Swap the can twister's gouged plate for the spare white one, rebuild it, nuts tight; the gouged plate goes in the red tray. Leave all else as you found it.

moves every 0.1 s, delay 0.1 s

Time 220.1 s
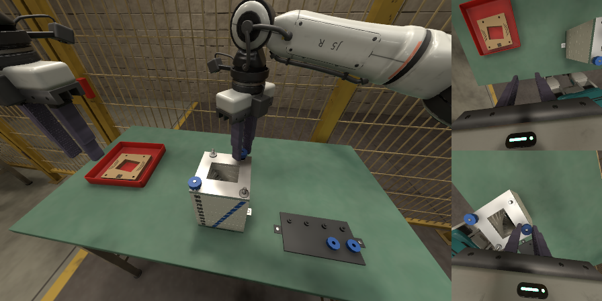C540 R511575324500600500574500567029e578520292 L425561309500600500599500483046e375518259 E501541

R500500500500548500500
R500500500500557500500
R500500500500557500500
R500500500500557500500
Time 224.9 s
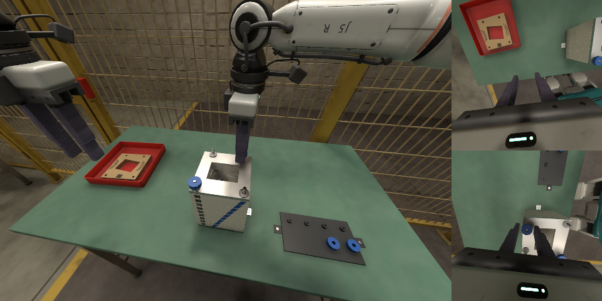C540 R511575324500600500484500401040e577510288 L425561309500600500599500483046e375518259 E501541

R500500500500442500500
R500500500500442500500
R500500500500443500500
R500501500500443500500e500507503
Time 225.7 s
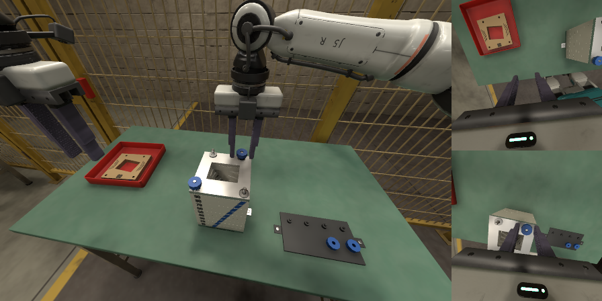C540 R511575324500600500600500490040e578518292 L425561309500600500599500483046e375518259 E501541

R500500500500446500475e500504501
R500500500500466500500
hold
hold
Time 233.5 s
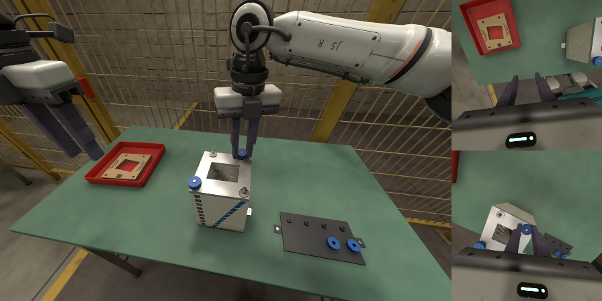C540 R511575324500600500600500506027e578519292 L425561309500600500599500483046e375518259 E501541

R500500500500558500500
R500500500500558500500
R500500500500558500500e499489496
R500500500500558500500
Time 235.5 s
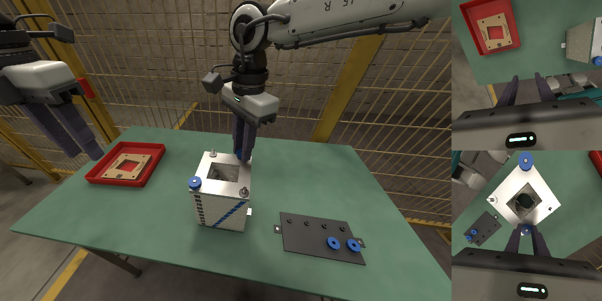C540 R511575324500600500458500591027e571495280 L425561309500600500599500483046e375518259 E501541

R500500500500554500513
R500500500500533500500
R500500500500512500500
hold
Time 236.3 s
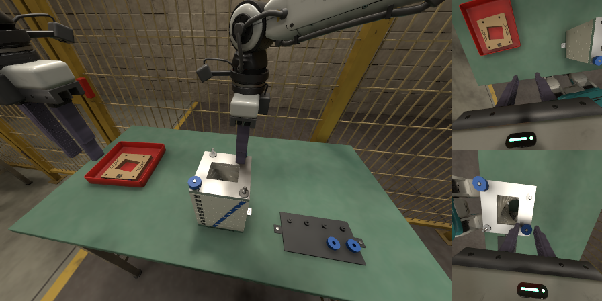C540 R511575324500600500519500598040e566489276 L425561309500600500599500483046e375518259 E501541

R500500500500456500500
R500500501500447500500
R500500501500445500500
R500500500500444500500
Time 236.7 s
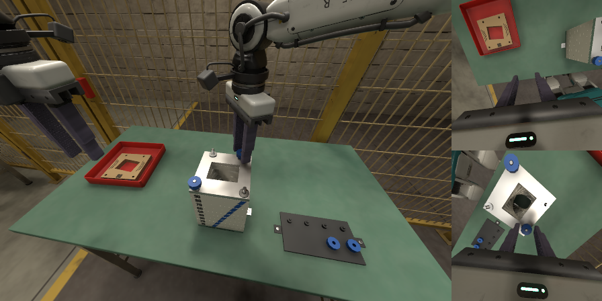C540 R511575324500600500456500590040e569493279 L425561309500600500599500483046e375518259 E501541

R501500500501445500500
R500501500501445500500e507510507
R500500500500444500500
R500500499500444500500
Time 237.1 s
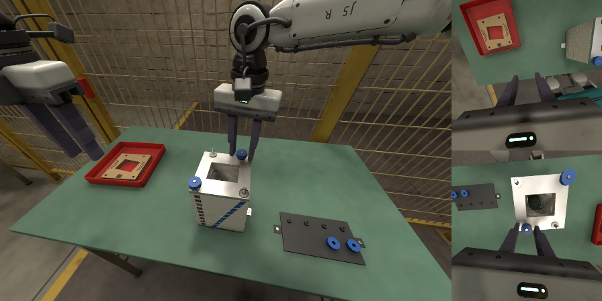C540 R511576324500600500404500527040e573499283 L425561309500600500599500483046e374518259 E501541

R500501500500445500500
R500500500500445500500
R500500500500445500500e502510505
R500500500500445500500
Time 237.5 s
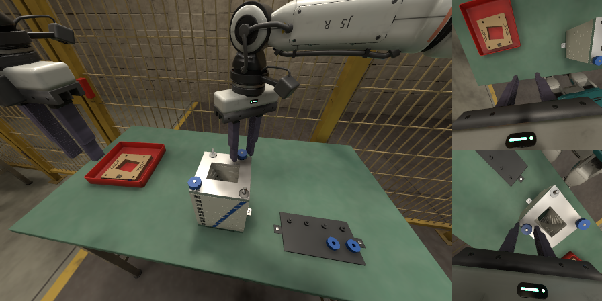C540 R511576324500600500415500447040e576505286 L425561309500600500599500483046e374518259 E501541

R500500500500445500500
R500500500500444500500
R500500500500444500500
R500500500500445500500e501508504
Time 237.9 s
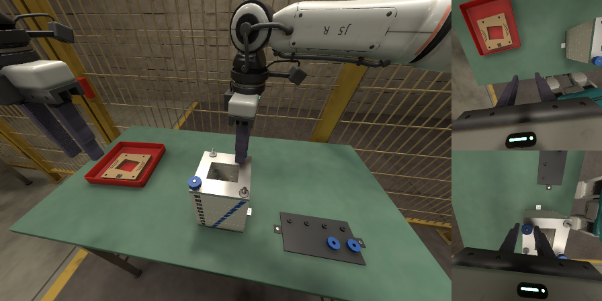C540 R511575324500600500483500401040e577510288 L425561309500600500599500483046e375518259 E501541

R500500500500449500475
R500501500500468500500
R500501500500488500500
hold
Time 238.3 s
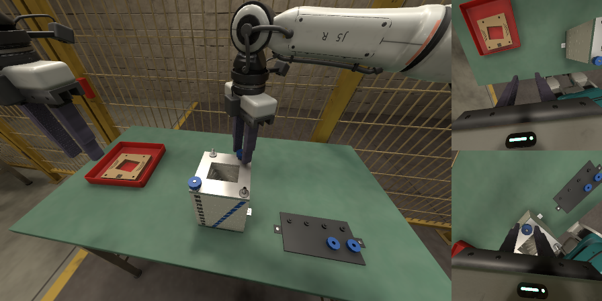C540 R511576324500600500541500409040e578513290 L425561309500600500599500483046e375518259 E501541

hold
hold
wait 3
R499500500500523500500
R499500500500545500500
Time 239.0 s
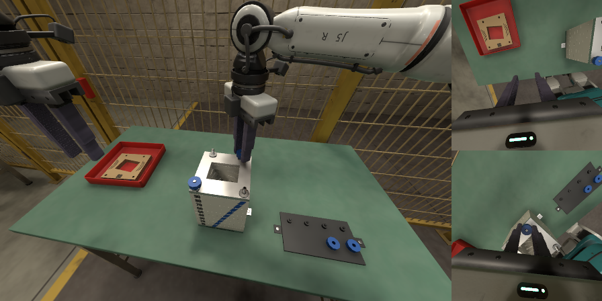C540 R511576324500600500542500409028e578513290 L425561309500600500599500483046e374518259 E501541

R499500500500553500500
R499500500500554500500e497488495
R499500501500554500500
R499500501500554500500
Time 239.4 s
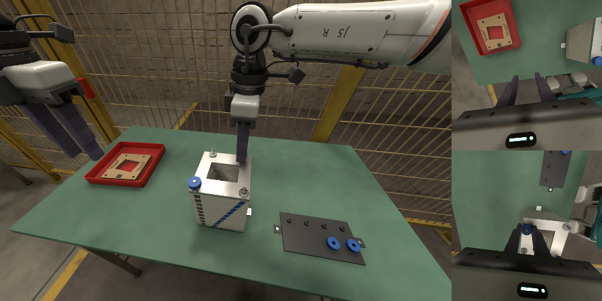C540 R511576324500600500480500402028e577510288 L425561309500600500599500483046e374518259 E501541

R499500501500554500500
R499500501500554500500e495486493
R499500501500554500500
R499500501500554500500
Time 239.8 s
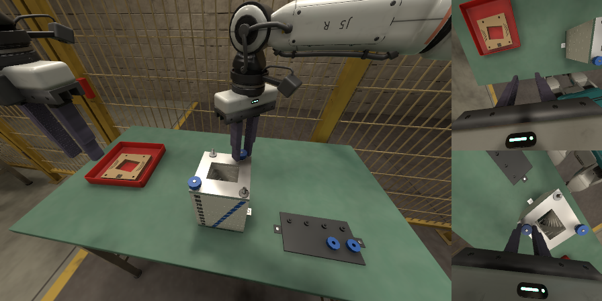C540 R511576324500600500410500456028e576505286 L425561309500600500599500483046e374518259 E501541

R500500501500554500500
R500500501500554500500
R500500501500554500500e492485491
R500500501500554500500
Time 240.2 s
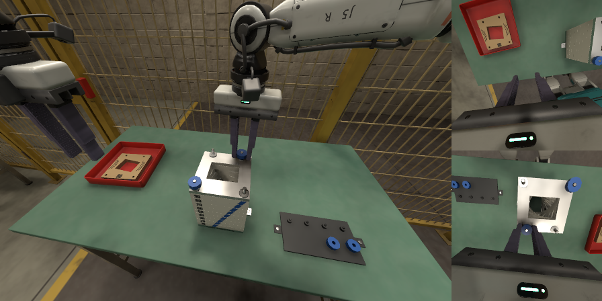C540 R511576324500600500406500534028e574500283 L425561309500600500599500483046e375518259 E501541

R500500501500555499500
R500500501500555499500
R500500501500555500500
R500500501500551500500
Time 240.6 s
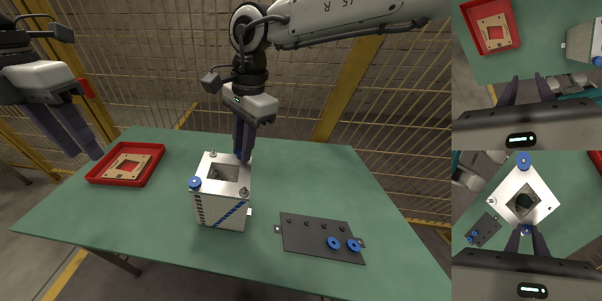C540 R511576324500600500460500592028e570494279 L425561309500600500599500483046e374518259 E501541

R500500501500532500500
R500500500500512500500
hold
hold
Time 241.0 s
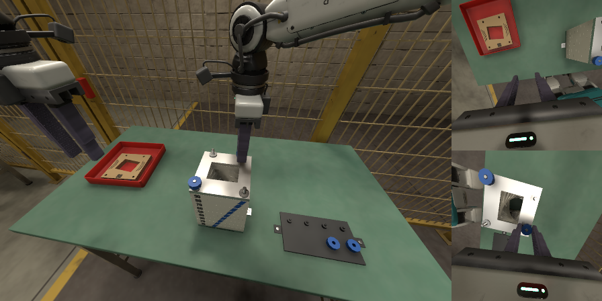C540 R511576324500600500507500600028e567491277 L425561309500600500599500483046e375518259 E501541

R500500500500501500514
hold
hold
hold
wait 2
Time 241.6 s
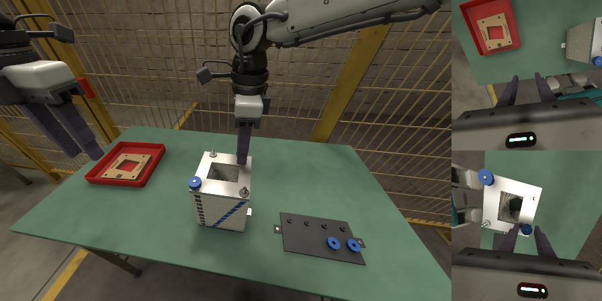C540 R511576324500600500507500600042e567491277 L425561309500600500599500483046e375518259 E501541

R500498500
R500489500
R501479499500498500500
R506474497500486500500
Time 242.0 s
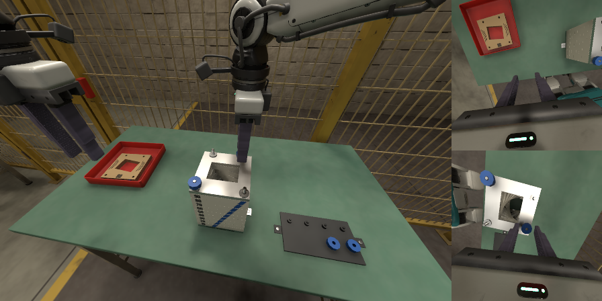C540 R511572324500600500507500600042e567490276 L425561309500600500599500483046e375518259 E501541

R513476492500471500500
R527491483500459500500
R540508475500452499500
R546520471500448499500e554512488
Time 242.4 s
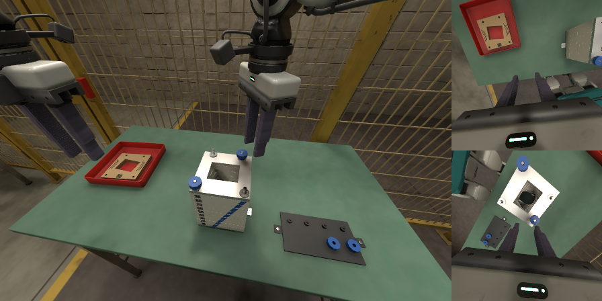C540 R519566318500600500461499592042e577489273 L425561309500600500599500483046e375518259 E501541

R545528470499445500500e554519488
R543535472499444500500
R541540474500444499500
R540541474500444499500
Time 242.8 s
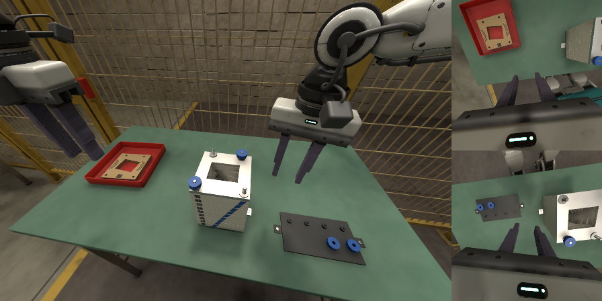C540 R536577307499600500410499543042e600498268 L425561309500600500599500483046e375518259 E501541

R540540474499444499500e541534482
R540541474499444499500e539534477
R540541474500444500500e535538473
R539541474500444500500
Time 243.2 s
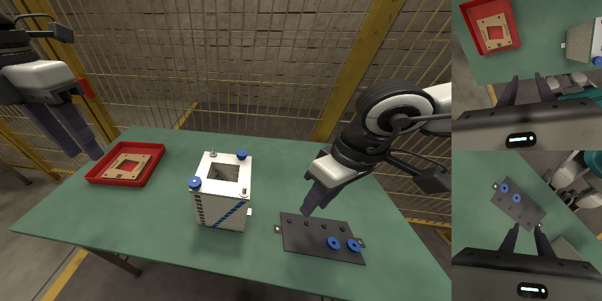C540 R556597294500600500413500451042e619513260 L425561309500600500599500483046e375518259 E501541

R537538475500447499500e530544465
R529530481500458499500
R520520487499471499500
R510510493499485499500
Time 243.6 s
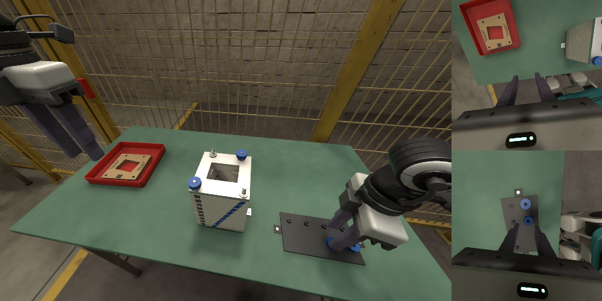C540 R570612285499600501465500406042e632531245 L425561309500600500599500483046e374518259 E501541

hold
hold
hold
R501507501
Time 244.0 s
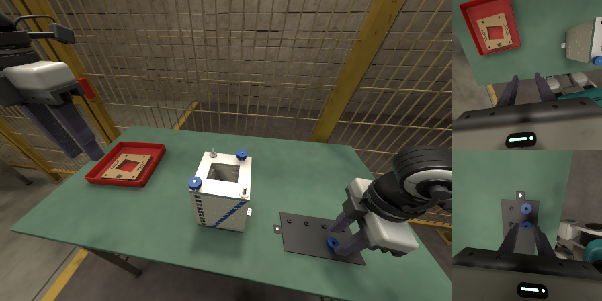C540 R572614283500600500473500404042e633534242 L425561309500600500599500483046e374518259 E501541

R501515501
R500518500e501510502
R500515500e501511501
R500509500e501507500
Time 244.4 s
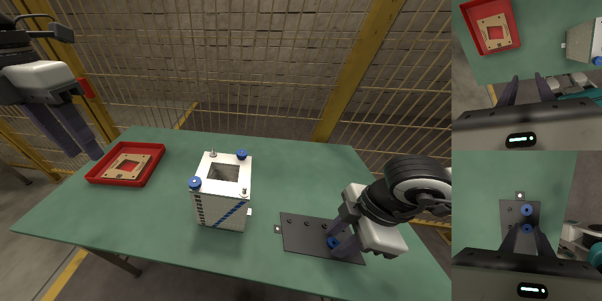C540 R572619283500600500473500404042e633535243 L425561309500600500599500483046e375517259 E501541

hold
hold
R500500500500500500473
hold
hold
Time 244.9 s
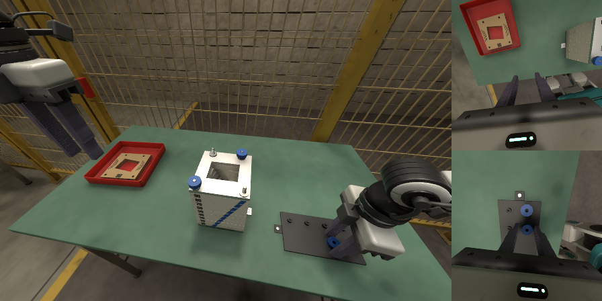C540 R572620284500600500473500404042e633537244 L425560309500600500599500483046e375517259 E501541

hold
hold
hold
R499489500500491500500
R496476501500480500500
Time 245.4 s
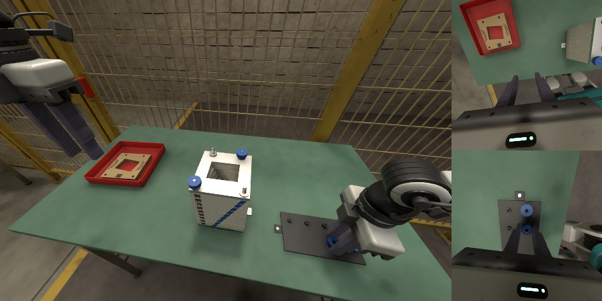C540 R572620284500600500473500404028e633537244 L425560309500600500599500483046e375517259 E501541

R484466503500465500500
R472462505500452500500
R463461507500445500500e478469536
R458461508499444500500
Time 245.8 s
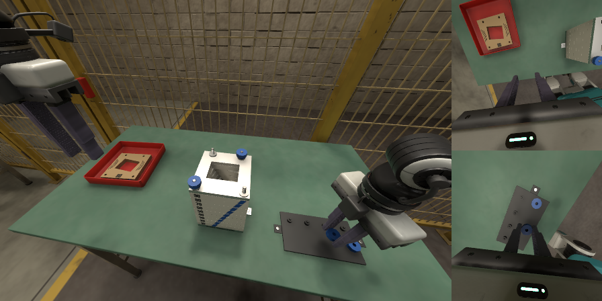C540 R565607285500600501522501402028e631531249 L425560309500600500599500483046e375517259 E501541

R456462508499444500500
R456463508500444501500
R457463508500443501500e467479530
R457463508500443500500e464479528
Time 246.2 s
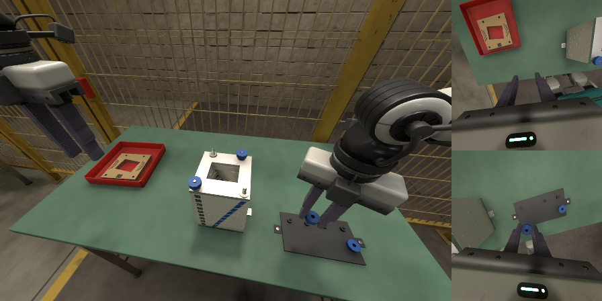C540 R547591289500600500588500452028e618519265 L425561309500600500599500483046e375518259 E501541

R457462508500444500500e462482526
R457463508500444500500e461487525
R456466508500444500500e458490524
R455472509500445500500e456494523
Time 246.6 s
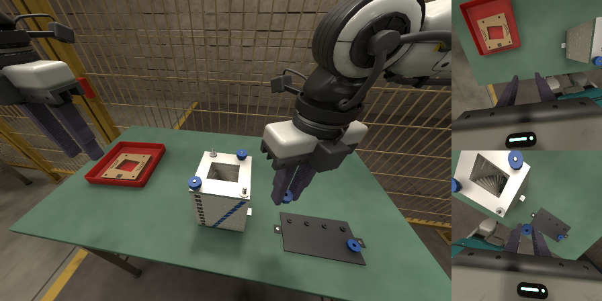C540 R528574292501600500594499535028e601511277 L425561309500600500599500483046e375518259 E501541

R461486508500450501500e463502520
R471499506500459501500e473506515
R485507504500474501500
R495511502501487500500
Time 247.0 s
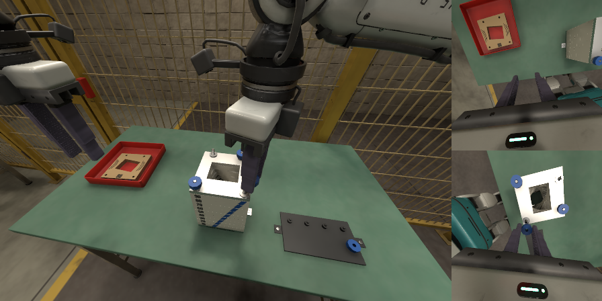C540 R511567295500600500545500589028e585511286 L425561309500600500599500483046e375518259 E501541

R500512500
R500510500
R500505500
hold
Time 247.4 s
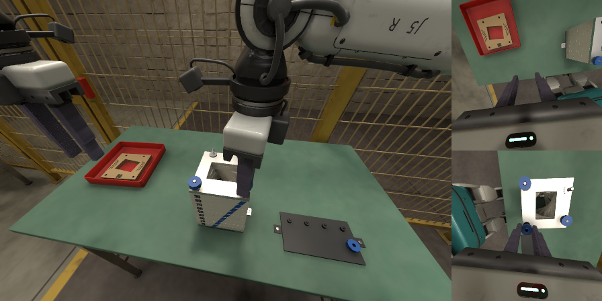C540 R510571295500600501534499594028e584513288 L425561309500600500599500483046e375518259 E501541

hold
R500503500
R500506500
R501507500
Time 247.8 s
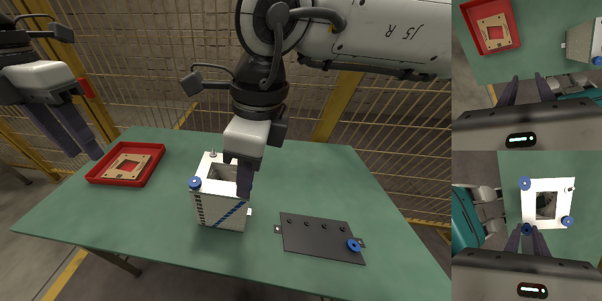C540 R510573295500600500535500594028e584514288 L425561309500600500599500483046e375518259 E501541

R501506501500504500500
R500504501500524500500
R500501501500547500500e501488494
R500501501500557500500
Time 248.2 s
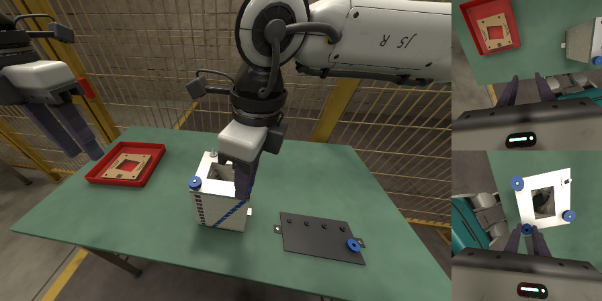C540 R510574295500600500556500583028e584514288 L425561309500600500599500483046e375518259 E501541

R500501501500559500500e501484492
R500501501500560500500
R500501501500560500500e499483491
R500501501500560500500
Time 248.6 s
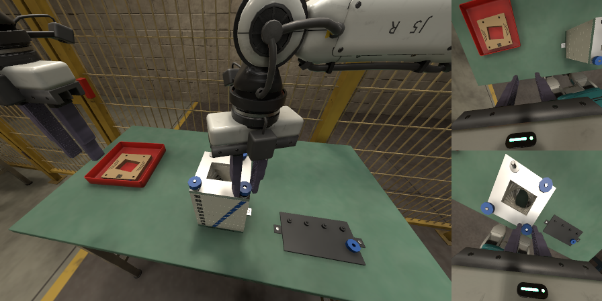C540 R510575295500600500600500509028e584507285 L425561309500600500599500483046e375518259 E501541

R500501501501560500500
R500501501501559500500e497482488
R500501501500559500500
R500501501500559500500e494481487
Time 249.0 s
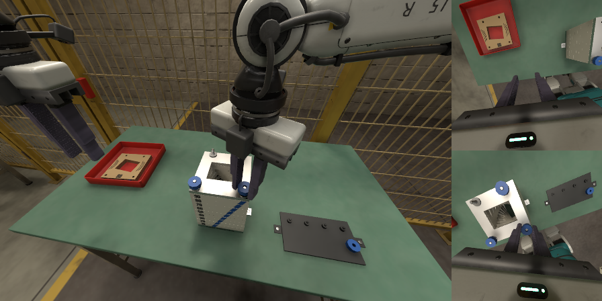C540 R510574295500600500569500428028e583500280 L425561309500600500599500483046e375518259 E501541

R500501501500559500500
R500501501500559500500e492480485
R500501501500559500500
R500501501500559499500
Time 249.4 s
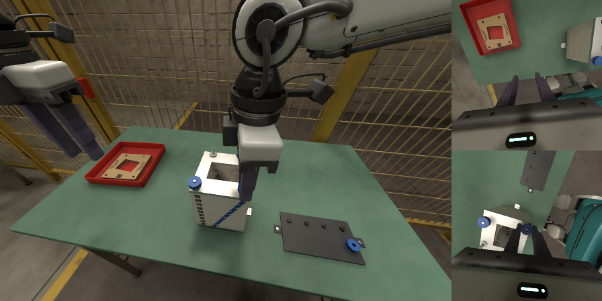C540 R510575295499600500487500401028e581492275 L425561309500600500599500483046e375518259 E501541

R500500501500559499500e487480483
R500500501500559500500
R500500501500558500500
R500500501500558500500
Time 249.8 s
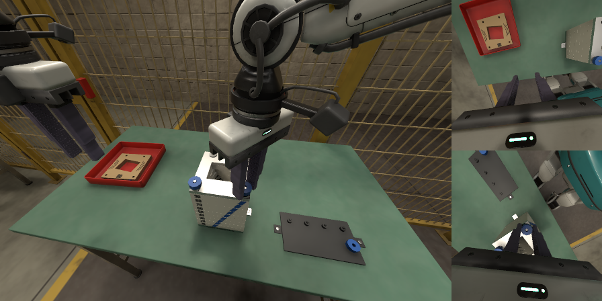C540 R510575295500600500415500447028e576484268 L425561309500600500599500483046e375518259 E501541

R500500501500559500500e489490488
R500500501500559500500e497497497
R500500501500559500500e499500500
R500500501500559499500e498499498
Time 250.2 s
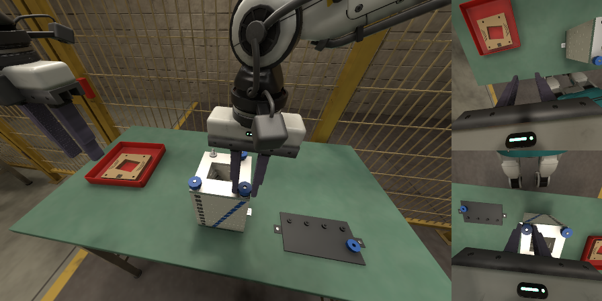C540 R510575295499600500405500532028e572480263 L425561309500600500599500483046e375518259 E501541

R500500501500559499500e499500499
R500500501500559500500e499499499
R500500501500555500512
R500500501500534499500
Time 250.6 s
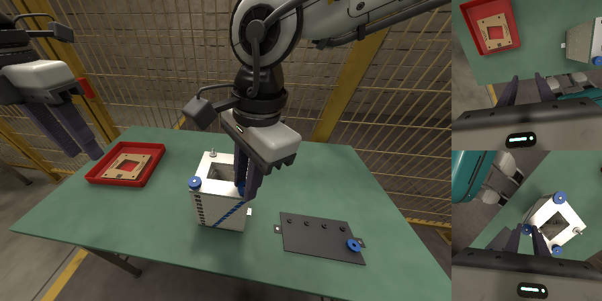C540 R510575295499600500465500594028e571479262 L425561309500600500599500483046e375518259 E501541

R500499501500512499500
hold
R501500500500496500500
R500501499500475500500
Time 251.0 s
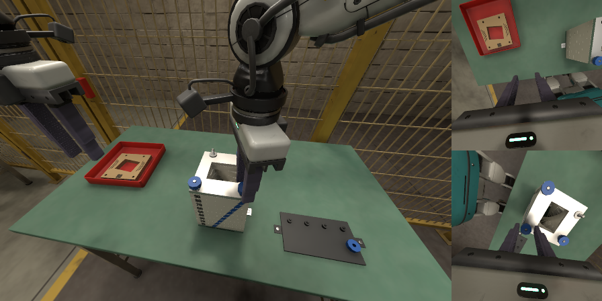C541 R510574296500600500484500599040e569477260 L425561309500600500599500483046e375518259 E501541

R500501499500454500500
R500500500500444500500
R500500500500442500500
R500500500500443500500
